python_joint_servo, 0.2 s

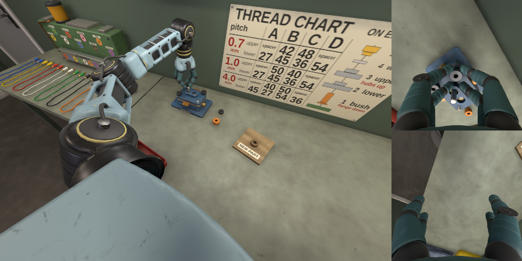R joints 168 50 -147 116 -47 87 172, 376 -249 269, -1 0 -100, 66 75 -1, 112, tips 19 -66 131, 19 66 131, -19 66 131, -19 -66 131. L joints 61 68 -47 69 -106 100 -22, 487 531 92, 0 0 -100, 95 -31 0, 11, tips 18 14 131, 19 -13 131, -19 -13 131, -19 13 131. Torso joints 683. Base. Head 47 52. Camera 104 55 515, 42 44 -79, 73 -68 0
right.servo_j([2.933, 0.868, -2.559, 2.025, -0.819, 1.513, 3.001])
right.gripper.move(0.112)
right.move_thumb(0.019, -0.066, 0.131)
right.move_index(0.019, 0.066, 0.131)
right.move_middle(-0.019, 0.066, 0.131)
right.move_ring(-0.019, -0.066, 0.131)
left.servo_j([1.059, 1.182, -0.822, 1.205, -1.845, 1.746, -0.388])
left.gripper.move(0.011)
left.move_thumb(0.018, 0.014, 0.131)
left.move_index(0.019, -0.013, 0.131)
left.move_middle(-0.019, -0.013, 0.131)
left.move_ring(-0.019, 0.013, 0.131)
torso.move(0.683)
base.move(0.000, 0.000, 0.000)
head.move(0.816, 0.916)

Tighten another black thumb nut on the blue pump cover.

left.servo_j([1.039, 1.173, -0.789, 1.204, -1.862, 1.757, 0.316])
left.gripper.move(0.010)
left.move_thumb(0.018, 0.014, 0.132)
